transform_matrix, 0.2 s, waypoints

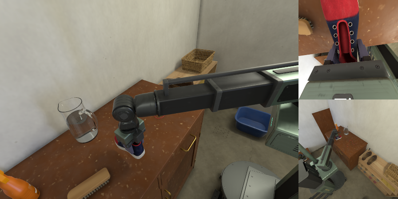R 531 490 267, 0 0 -100, -1 -100 0, 46. Camera 247 675 724, 55 -58 -61, -77 -62 -10
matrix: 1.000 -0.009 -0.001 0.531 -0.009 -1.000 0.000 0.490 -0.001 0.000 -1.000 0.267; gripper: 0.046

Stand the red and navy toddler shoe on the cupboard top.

matrix: 1.000 -0.009 0.000 0.531 -0.009 -1.000 0.000 0.490 0.000 0.000 -1.000 0.259; gripper: 0.036
